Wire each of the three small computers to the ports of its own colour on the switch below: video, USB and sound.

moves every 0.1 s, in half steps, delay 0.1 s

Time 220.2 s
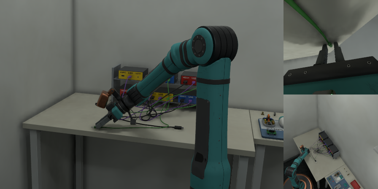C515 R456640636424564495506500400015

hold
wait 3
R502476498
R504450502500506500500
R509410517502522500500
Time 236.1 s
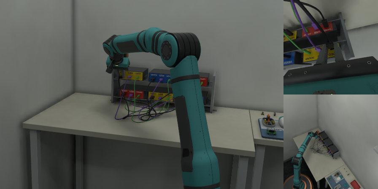C515 R477602729514577562403500522018

R505496511
R503496512
R503496514
R505496513
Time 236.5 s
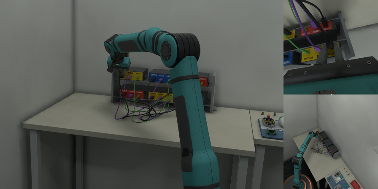C515 R478602731513578561402499522018

R505496515
R505496515
R506496519
R507496521
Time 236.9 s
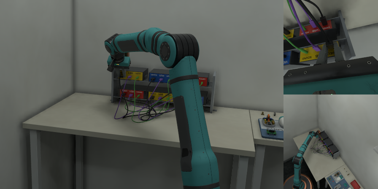C515 R478601733513579560402499522018

R508498525
hold
R506498517
R504498507
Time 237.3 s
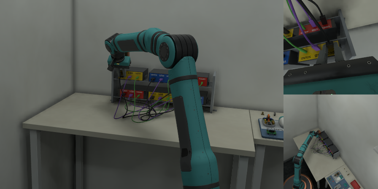C515 R478601734513579559402500522018

R502498502
R502498500
hold
hold
R504496501502500500500
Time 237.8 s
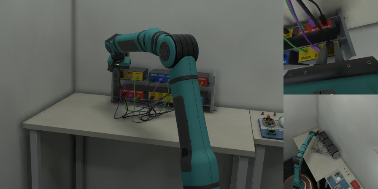C515 R478602734513578561402499522018

hold
hold
R502496498500500500500
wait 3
R502496498500500500510
hold
hold
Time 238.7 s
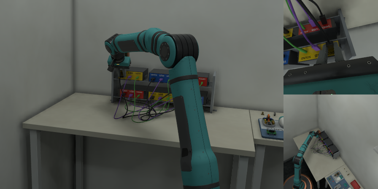C515 R478602734513578561402500522020

hold
R501496496
R501484485
R497470470502500500500
R490456437
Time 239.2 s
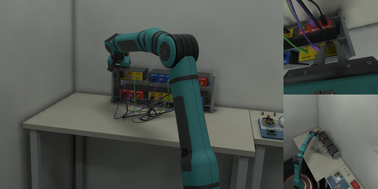C515 R478601733513578561402500522028

R482450402
R488448372
R506448353502500500500
R531446346
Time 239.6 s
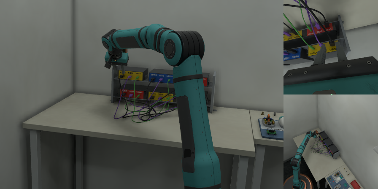C515 R476594718513578562402500522028

R552444347504502499500
R567444350504502499500
R573444352504502499500
R574446358504502499500
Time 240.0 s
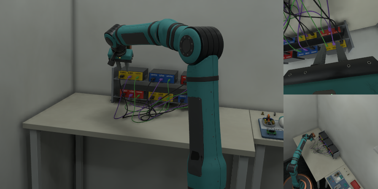C515 R483586695514576563402500522028

R570448365504502499500
R558456388
R546466415
R531478448502500500500
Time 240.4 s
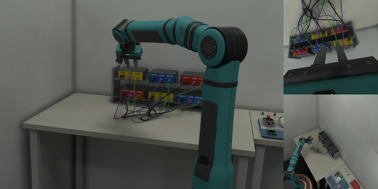C515 R494578675515575565403499523028

hold
hold
hold
hold
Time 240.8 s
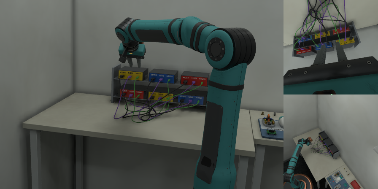C515 R496576671515574565403499523028

hold
hold
hold
hold
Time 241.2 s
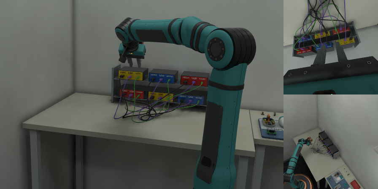C515 R496576671515574565403499523028

hold
hold
hold
hold
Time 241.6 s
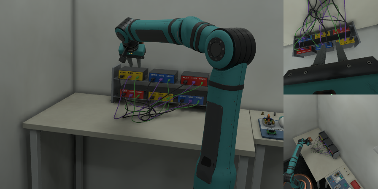C515 R496576671515574565403499523028

done
